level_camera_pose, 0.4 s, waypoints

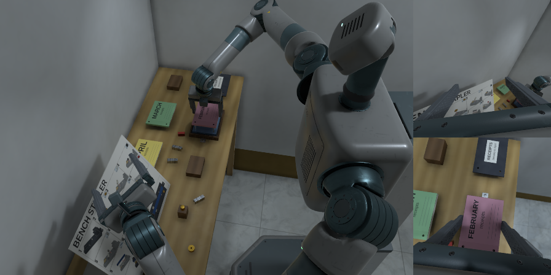R -5 1126 1144, 5 96 28, 98 0 -19, 104. L -254 817 585, -45 30 84, 73 -43 53, 128. Base. Camera 1203, -1 75 66, 100 1 0
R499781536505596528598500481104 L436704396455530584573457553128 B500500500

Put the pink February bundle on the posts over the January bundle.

R499790536505596528598501481100 L436704396455529584573457553128
